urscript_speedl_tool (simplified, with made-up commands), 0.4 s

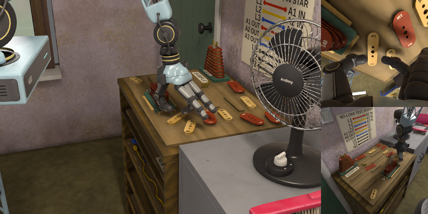R 50 598 1242, 12 99 -8, 81 -14 -57, 36, tips 0 -32 158, 30 124 158, 0 28 160, -30 125 157. Camera 642, -1 42 91, 100 1 0

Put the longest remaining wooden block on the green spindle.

speedl(in_tool([0.001, -0.003, 0.017, 0.00, 0.00, 0.02]), a=5)
rq_move(195)
set_thumb([0.000, 0.000, 0.000])
set_index([0.000, 0.000, 0.000])
set_middle([0.000, 0.000, 0.000])
set_ring([0.000, 0.000, 0.000])
